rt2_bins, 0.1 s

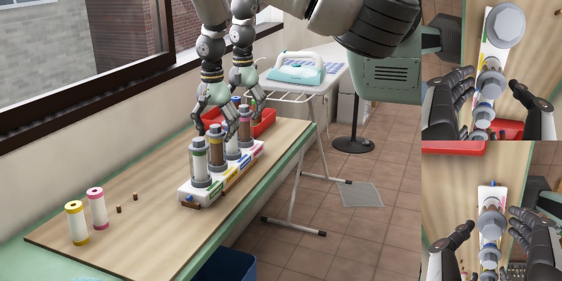R 488 -136 986, 0 1 -100, -99 -11 0, 63, tips 0 -41 144, 23 38 147, 0 39 147, -23 39 147. L 490 45 987, 0 0 -100, 99 12 0, 63, tips 0 41 145, 23 -39 147, 0 -39 147, -23 -39 147. Base. Camera -44 979 1424, 47 -79 -39, -87 -49 -6

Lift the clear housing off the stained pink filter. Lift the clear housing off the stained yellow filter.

0 128 128 128 128 128 89 128 128 128 128 128 128 128 128 128 128 128 128 128 128 128 128 128 128 89 129 128 128 128 128 128 128 128 128 128 128 128 128 128 128 128
